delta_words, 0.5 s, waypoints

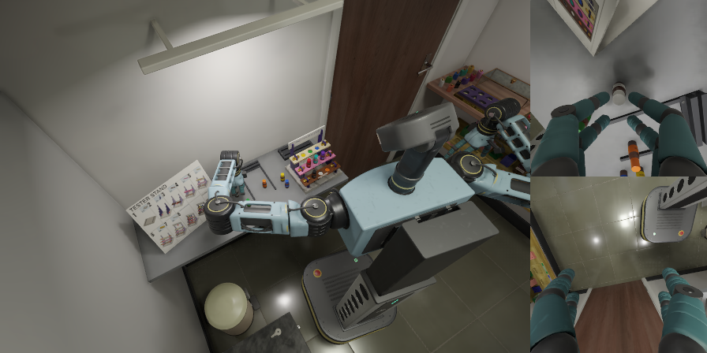R 708 846 670, 0 100 0, -96 0 -28, 112, tips 19 -66 131, 19 66 131, -19 66 131, -19 -66 131. L -200 1011 667, 0 100 0, -10 0 100, 23, tips 19 20 131, 19 -19 131, -19 -20 131, -19 20 131. Base. Camera 1061, -6 81 59, 100 8 0

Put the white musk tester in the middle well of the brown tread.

R right 0 ccw 1t500500500i500500500m500500500r500500500 L right 0 close 23t500483495i500522493m500523492r500478492 B500500500
